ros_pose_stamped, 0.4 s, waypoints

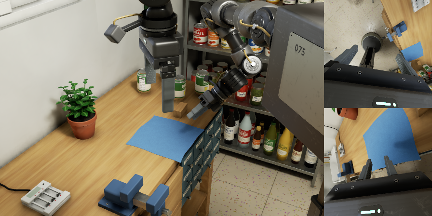R 183 -532 990, 70 -14 -70, -65 -53 -55, 36. L 454 -56 1392, 0 0 -100, 0 -100 0, 110. Camera 619 530 1723, -24 -82 -52, -96 29 -1
right_pose: {position: {x: 0.1829, y: -0.5324, z: 0.9905}, orientation: {x: -0.795, y: 0.465, z: -0.367, w: 0.129}}
right_gripper: {position: 0.0358}
left_pose: {position: {x: 0.4536, y: -0.0561, z: 1.3919}, orientation: {x: -1.000, y: 0.000, z: 0.001, w: 0.000}}
left_gripper: {position: 0.1100}

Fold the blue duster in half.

right_pose: {position: {x: 0.1442, y: -0.5297, z: 0.9514}, orientation: {x: -0.646, y: 0.555, z: -0.489, w: 0.187}}
left_pose: {position: {x: 0.4534, y: -0.0562, z: 1.3921}, orientation: {x: -1.000, y: 0.000, z: 0.000, w: 0.000}}
